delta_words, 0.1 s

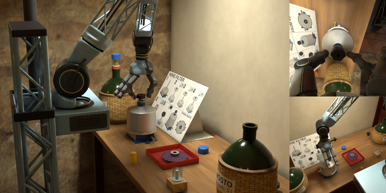R -17 547 1997, -1 100 1, -91 -1 -41, 55, tips 0 -41 176, 30 124 157, 0 38 178, -30 123 159. Camera 774, 0 27 96, 100 0 0

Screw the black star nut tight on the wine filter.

R right 0 ccw 25t500500500i500500500m500500500r500502498
